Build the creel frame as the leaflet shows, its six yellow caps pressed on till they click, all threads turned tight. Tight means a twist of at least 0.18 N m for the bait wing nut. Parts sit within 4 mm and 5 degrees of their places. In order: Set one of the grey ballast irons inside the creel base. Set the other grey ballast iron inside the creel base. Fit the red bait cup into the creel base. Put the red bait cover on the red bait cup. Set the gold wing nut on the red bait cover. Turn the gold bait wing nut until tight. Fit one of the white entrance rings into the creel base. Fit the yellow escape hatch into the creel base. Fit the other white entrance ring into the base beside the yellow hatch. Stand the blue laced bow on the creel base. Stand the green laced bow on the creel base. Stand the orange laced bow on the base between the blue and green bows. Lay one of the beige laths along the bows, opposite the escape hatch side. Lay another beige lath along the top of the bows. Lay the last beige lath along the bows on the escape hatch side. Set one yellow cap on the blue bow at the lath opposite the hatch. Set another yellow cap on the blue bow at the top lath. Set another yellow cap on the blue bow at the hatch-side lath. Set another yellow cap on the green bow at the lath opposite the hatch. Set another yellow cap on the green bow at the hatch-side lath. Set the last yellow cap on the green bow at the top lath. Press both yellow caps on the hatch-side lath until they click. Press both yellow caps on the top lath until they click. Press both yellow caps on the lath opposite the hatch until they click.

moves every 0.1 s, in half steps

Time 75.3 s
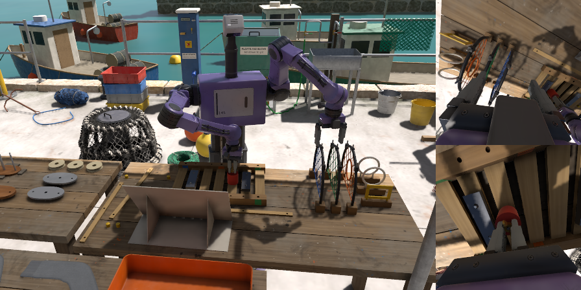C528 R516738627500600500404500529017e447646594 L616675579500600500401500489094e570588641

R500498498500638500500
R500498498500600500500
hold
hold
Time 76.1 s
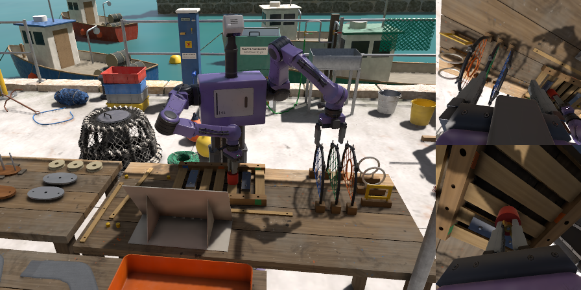C528 R516737626500600500441500581034e444653595 L616675579500600500401500489094e570588641

hold
hold
R500500502500492500500
R500500502500456500500
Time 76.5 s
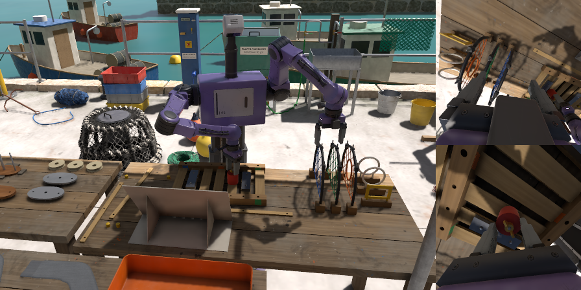C528 R516737626500600500441500580050e444653595 L616675579500600500401500489094e570588641

R500500502500414500500
R500498500500380500500e525446495
R500498500500368500500
R500498500500364500500
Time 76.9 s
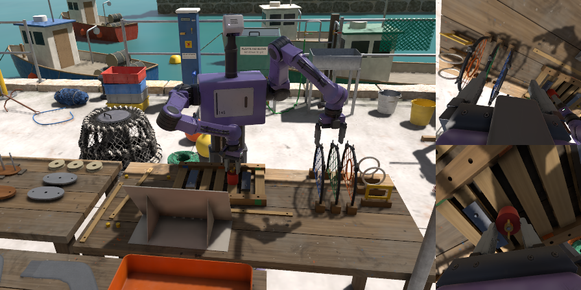C528 R516737626500600500407500537050e447646594 L616675579500600500401500489094e570587640

R500500500500364500500
R500500500500362500500
R500500500500362500500
R500500500500362500500
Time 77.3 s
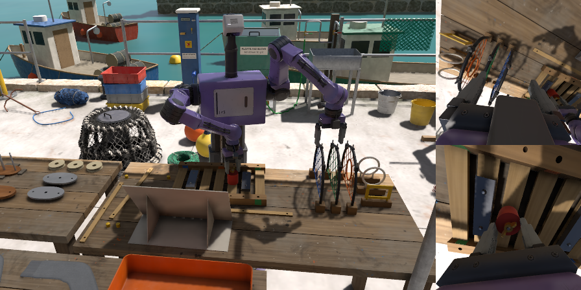C528 R516737626500600500408500461050e452638594 L616675579500600500401500489094e570587640

R500500500500362500500
R500498500500364500500
R500498500500364500500
R500498500500364500500
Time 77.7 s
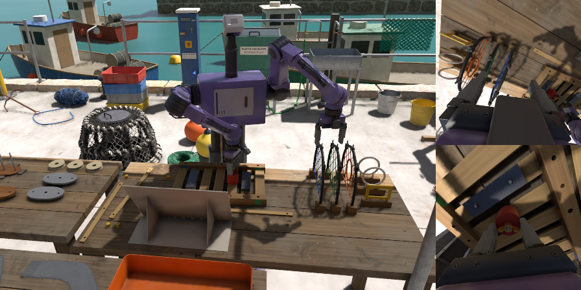C528 R516737626500600500462500408050e457631595 L616675579500600500401500489094e570587640

R500500500500362500500
R498500500500362500500e532458516
R500500500500362500500
R498500500500364500500
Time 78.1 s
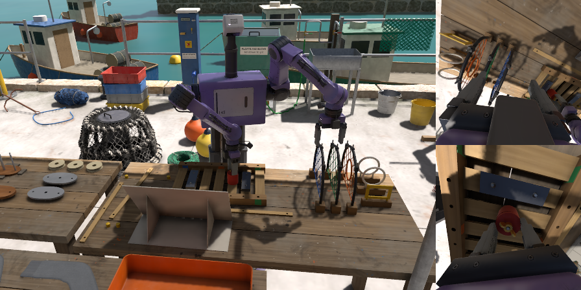C528 R516737626500600500538500408050e462624598 L616675579500600500401500489094e570587640

R500500500500364500500
R500500500500362502500
R500500500500362502500
R500500500500362500500
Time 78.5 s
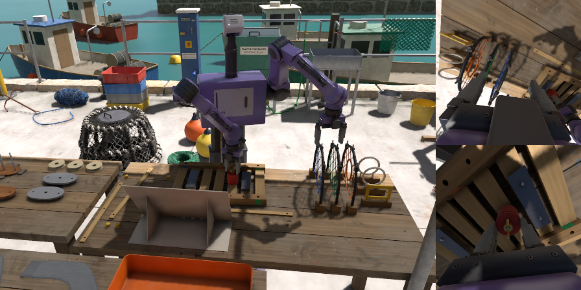C528 R516737626500600500592500461050e467619600 L616675579500600500401500489094e570587641

R500500500500364500500
R500500500500364500500
R500498500500362500500
R500498500500362500500
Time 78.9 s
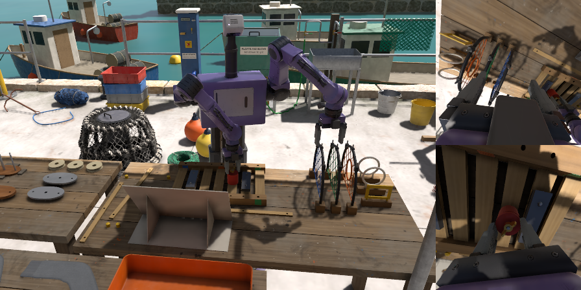C528 R516737626500600500593500537050e471616603 L616675579500600500401500489094e570587641

R500500500500362500500e524478519
R500500500500362502500
R500500500500364502500
R500500500500364502500
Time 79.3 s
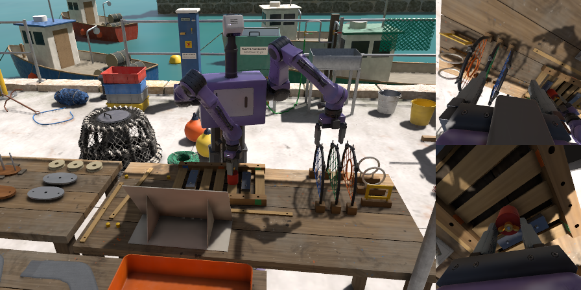C528 R516737626500600500540500592050e474612606 L616675579500600500401500489094e570588641

R500500500500370500500
R498502500500406500500
R500502500500446500500
R500502500
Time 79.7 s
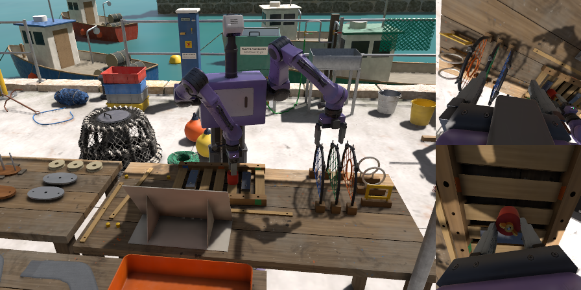C528 R516738626500600500482500598050e476611607 L616675579500600500401500489094e570588641

hold
hold
hold
R500500502500502500460
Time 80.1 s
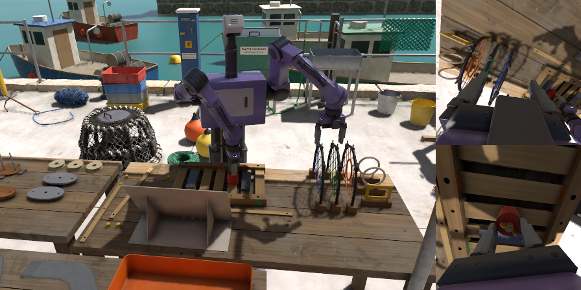C528 R516738626500600500480500598047e476611607 L616675579500600500401500489094e570588641

R500500502500502500460
R500500502500500500468
R500500498
R500500498500524500500e502498502
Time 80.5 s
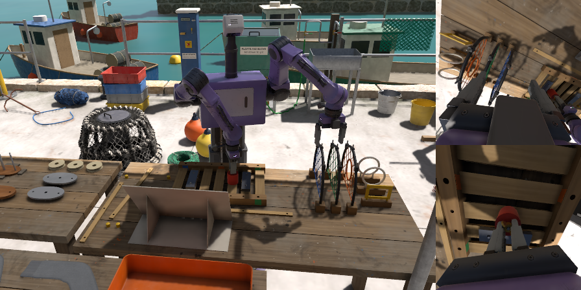C528 R516738626500600500480500598017e476611607 L616675579500600500401500489094e570588641

R500500498500566500500
R500500498500604500500
R500500498500628500500
R500500498500634500500
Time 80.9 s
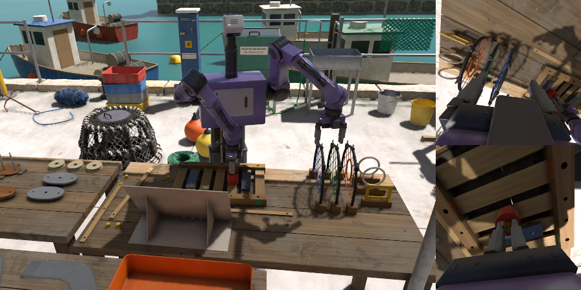C528 R516738626500600500535500594017e475612606 L616675579500600500401500489094e570588641

R500500498500638500500
R500500498500638500500
R500500500498638500500e481516486
R500500500498638500500
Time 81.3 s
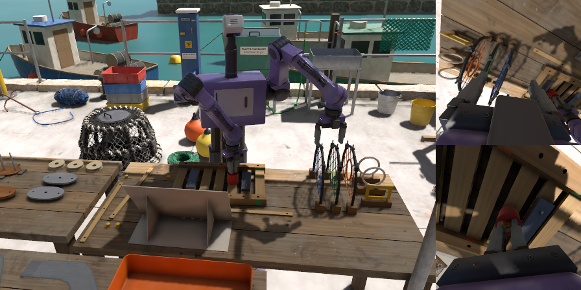C528 R516738626500600500591500542017e471615603 L616675579500600500401500489094e570588641

R500500500500638500500
R500500500500638500500
R500500500500638500500e477522485
R500500500500638500500
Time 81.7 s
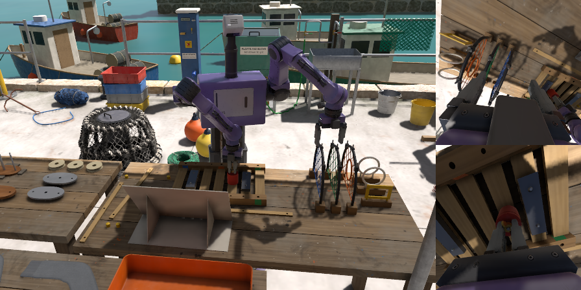C528 R515738626500600500594500466017e467619600 L616675579500600500401500489094e570588641

R500500500500638498500
R500500500500638500500
R502498500500636500500
R502498498500636500500
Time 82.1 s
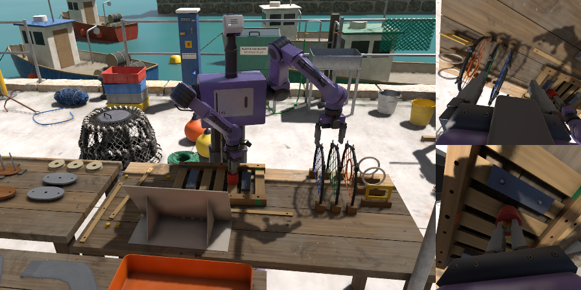C528 R515738626500600500543500410017e463624598 L616675579500600500401500489094e570588641

R502498498500638500500
R502498498500638500500
R502498498498638500500
R502498498498638500500
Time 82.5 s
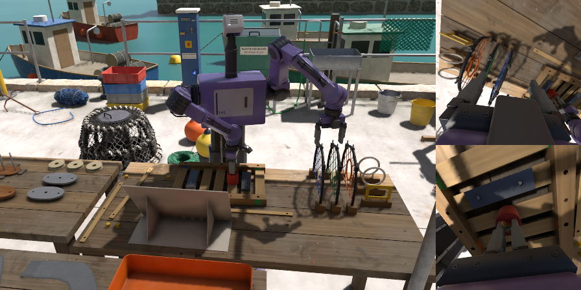C528 R515738626500600500467500406017e458630596 L616675579500600500401500489094e570588641

R502498498498638500500
R502498498500638500500
R502498498500638500500
R500498498498638500500
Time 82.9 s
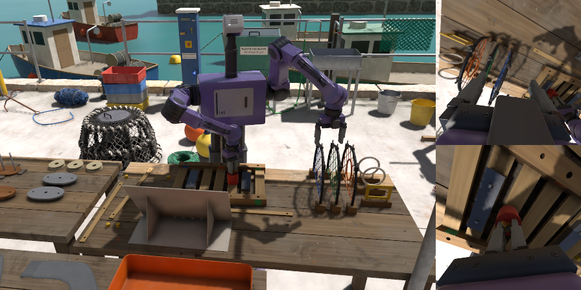C528 R515738627500600500410500456017e452638594 L616675579500600500401500489094e570588641

R500498498498638500500e470540497
R500498498498638500500
R500498498500638500500
R500498498500638500500
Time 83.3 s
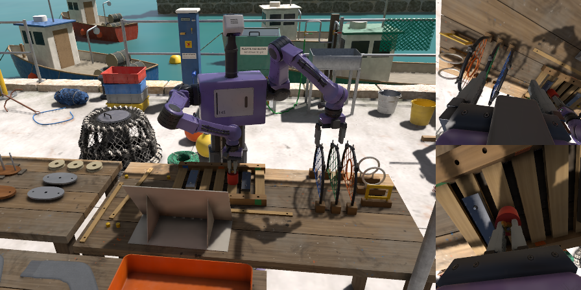C528 R516738626500600500405500532017e448646594 L616675579500600500401500489094e570587641

R500498498500636500500
R500498498500614500500
R500498498500572500500
hold
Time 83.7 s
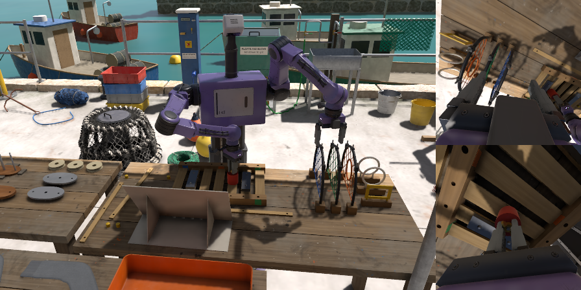C528 R516738626500600500439500579017e444653595 L616675579500600500401500489094e570587641

hold
hold
hold
R500498498500500500533
hold
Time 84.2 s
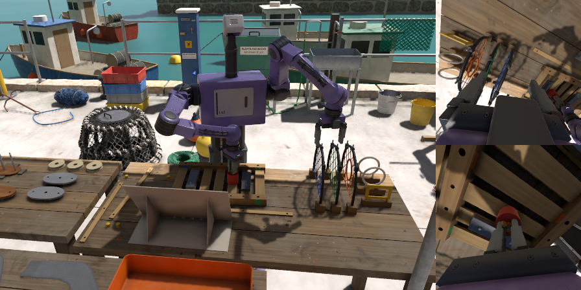C528 R516738626500600500441500581025e443654595 L616675579500600500401500489094e570587640

hold
hold
R500500502500476500500
R500500502500434500500
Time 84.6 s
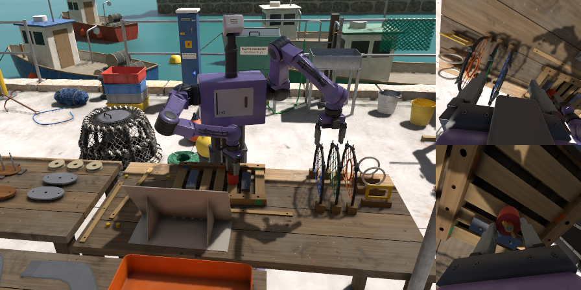C528 R516738626500600500440500580050e443653595 L616675579500600500401500489094e570587640

R500500502500394500500
R500500500500372500500
R500500500500364500500e532444498
R500498500500364500500
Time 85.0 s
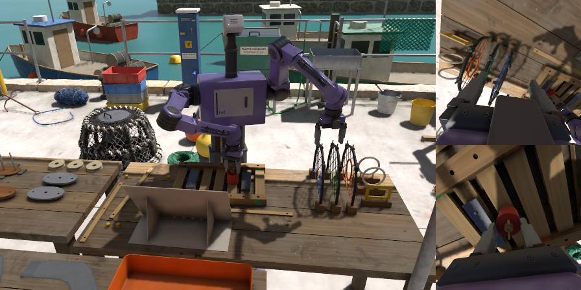C528 R516738626500600500404500528050e447646594 L616675579500600500401500489094e570587641

R500498500500362500500
R500498500500364500500
R500500500500362500500
R500500500500364500500
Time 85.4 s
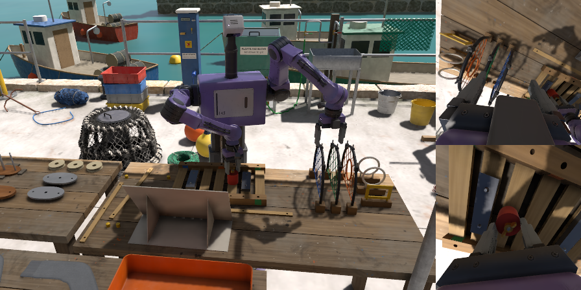C528 R516738626500600500412500452050e452638594 L616675579500600500401500489094e570588641

R500500500500362500500
R500500500500364500500e531452508
R500500500500362500500
R500498500500362500500
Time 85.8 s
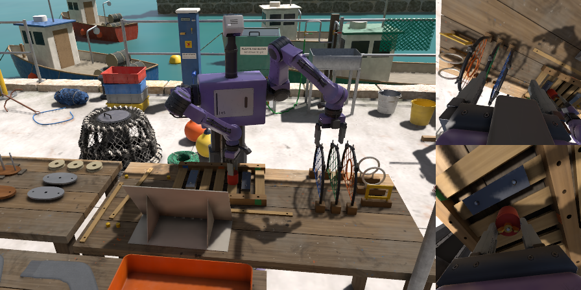C528 R516738626500600500471500404050e458630596 L616675579500600500401500489094e570587641

R500500500500362500500
R500498500500364500500
R498500500500364500500
R500500500500364500500
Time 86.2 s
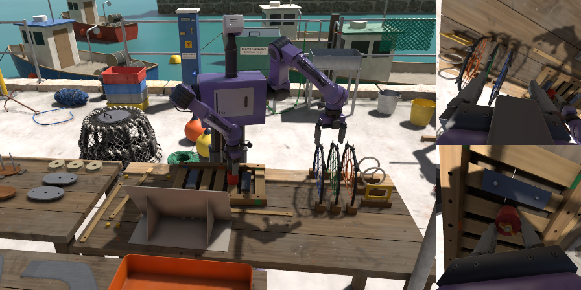C528 R516738626500600500547500411050e463624598 L616675579500600500401500489094e570587640

R500500500500362500500
R500500500500362502500
R500498500500362500500
R500500500500364500500
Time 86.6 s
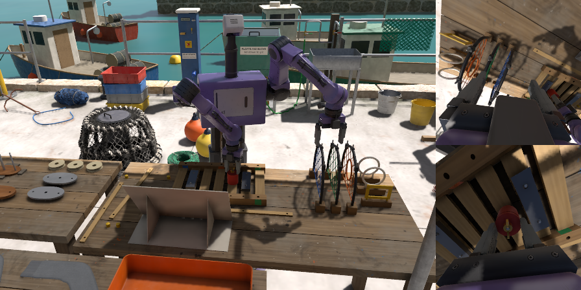C528 R516738626500600500595500470050e467619600 L616675579500600500401500489094e570587640

R500500502500364500500
R500500500500362500500
R500500500500362502500e532472522
R500498500500362502500
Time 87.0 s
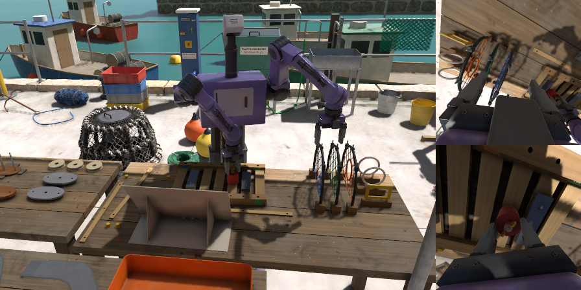C528 R516738626500600500589500546050e471615603 L616675579500600500401500489094e570587641

R500500500500364500500
R500500500500364500500
R498500500500362500500
R498500500500362500500
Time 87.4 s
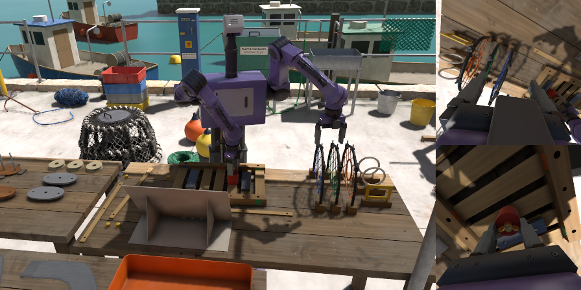C528 R516738626500600500532500595050e475612606 L616675579500600500401500489094e570587641

R500500500500386500500
R500500502500428500500
hold
hold
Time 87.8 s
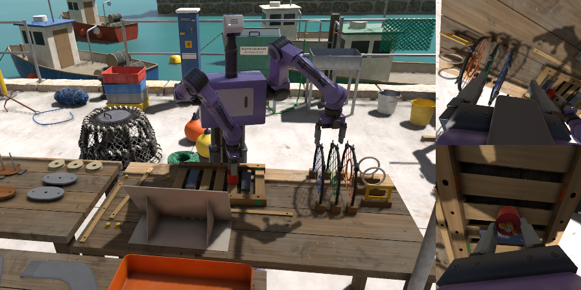C528 R516738626500600500482500598050e476611607 L616675579500600500401500489094e570587641

R500500500500498500500
hold
hold
R500500500500500500460
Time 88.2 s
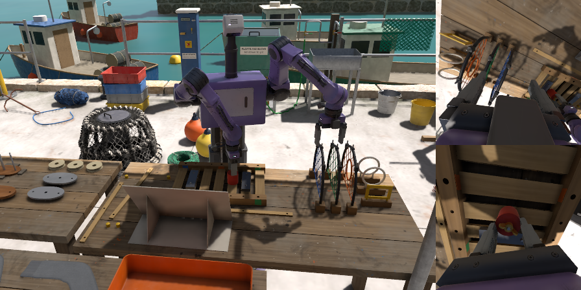C528 R516738626500600500481500598049e476611607 L616675579500600500401500489094e570587641

R500500500500500500460
R500498500500500500465
hold
R500498498500508500500
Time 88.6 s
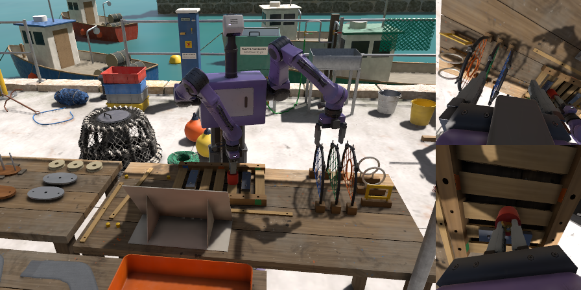C528 R516738626500600500481500598017e476611607 L616675579500600500401500489094e570588641

R500498498500546500500e500498500
R500498498500592500500
R500498498500626500500
R500498498500642500500
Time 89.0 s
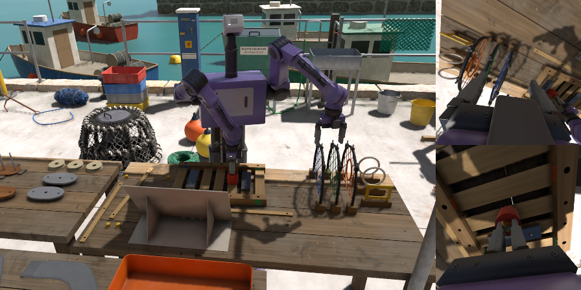C528 R516738626500600500529500596017e475612606 L616675579500600500401500489094e570587640

R500498498500646500500
R500498498500648500500e481516488
R500498500500648500500
R500498500500648500500
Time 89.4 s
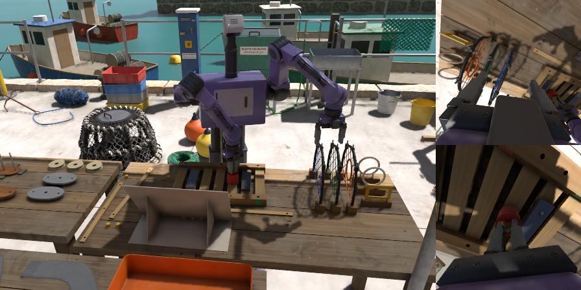C528 R516738626500600500590500543017e472615604 L616675579500600500401500489094e570587641

R500498500500648500500
R500498500500648500500
R500498500500648500500
R500498500500648500500
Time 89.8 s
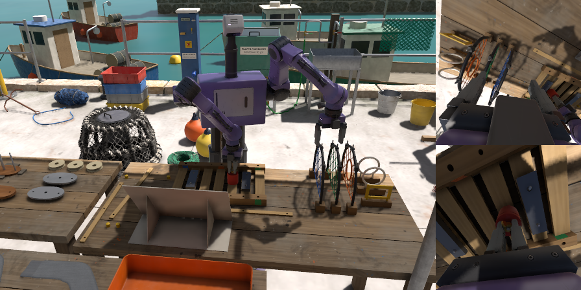C528 R515738626500600500593500462017e468619600 L616675579500600500401500489094e570587641

R500498500500646500500e472528485
R500498500500646498500
R500498500500646498500
R502498498500648498500
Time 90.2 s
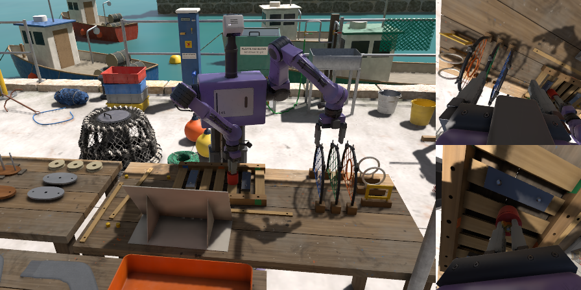C528 R515738626500600500535500406017e463624598 L616675579500600500401500489094e570588641

R502498498500648500500
R502498498500648500500
R502498498500646500500
R502498498500646500500e469538490
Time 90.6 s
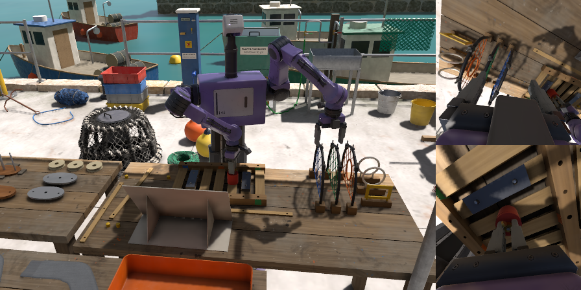C528 R515738626500600500454500411017e457631595 L616675579500600500401500489094e570588641

R502498498500646500500
R500498498500648500500
R500498498498648500500
R500498498498648500500
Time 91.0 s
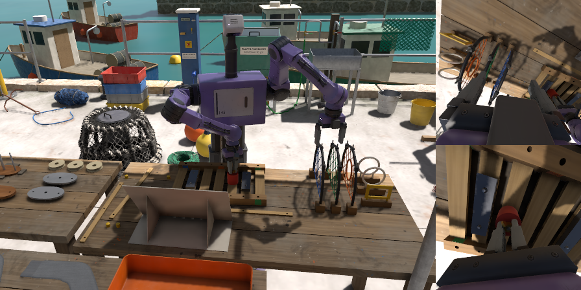C528 R516738626500600500403500475017e452639594 L616675579500600500401500489094e570587641

R500498498498646500500
R500498498500646500500
R500496498500646500500
R500496498500640500500
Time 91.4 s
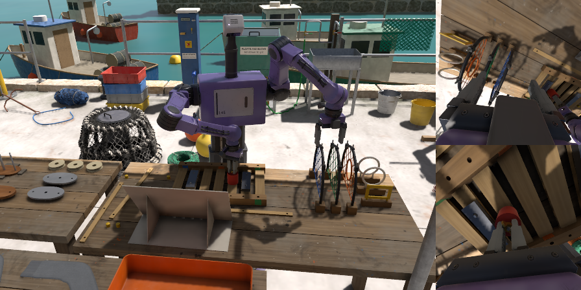C528 R516738626500600500416500554017e447648594 L616675579500600500401500489094e570587641

R500496498500602500500
hold
hold
hold
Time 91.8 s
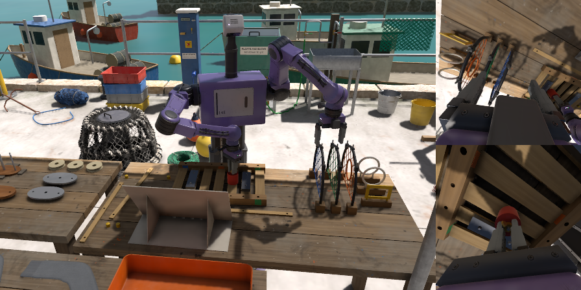C528 R516738626500600500440500580017e444653595 L616675579500600500401500489094e570587641

hold
R500496498500500500533
hold
hold
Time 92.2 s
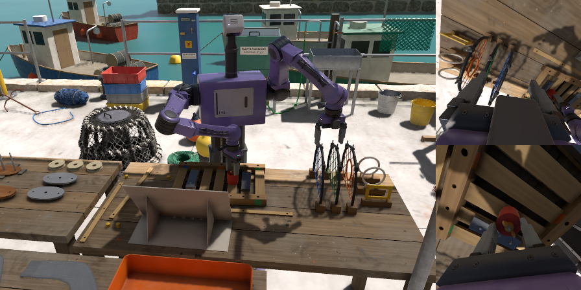C528 R516738626500600500440500580050e444652595 L616675579500600500401500489094e570587641

hold
R500500502500492500500
R500500502500456500500
R500500502500414500500e519462494
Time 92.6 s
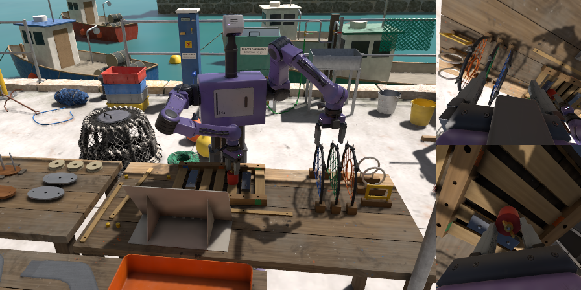C528 R516738626500600500431500572050e444652594 L616675579500600500401500489094e570587641

R500500500500380500500
R500500500500366500500
R500500500500364500500
R500500500500364500500
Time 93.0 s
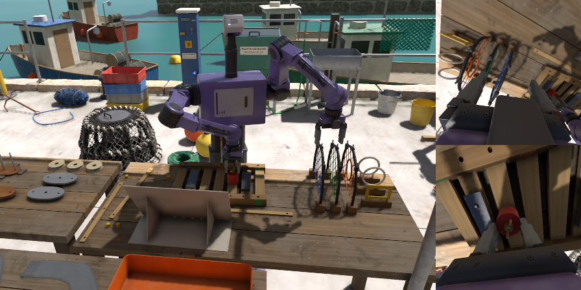C528 R516738626500600500400500507050e449644594 L616675579500600500401500489094e570587640

R500500500500364500500
R500500500500362500500
R500498500500362500500
R500498502500362500500e531450508
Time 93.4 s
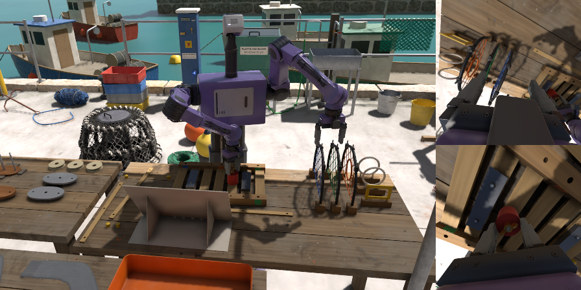C528 R516738626500600500424500435050e454636594 L616675579500600500401500489094e570587640

R500498500500362500500
R500500500500362500500
R500500500500364500500
R500500500500364500500
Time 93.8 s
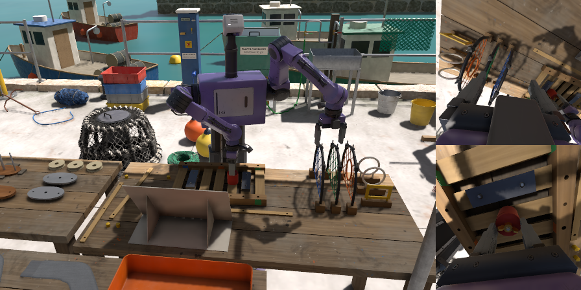C528 R516738626500600500492500400050e459629596 L616675579500600500401500489094e570587640

R500500500500364500500
R500500500500362500500
R500500500500362500500
R500500500500362502500
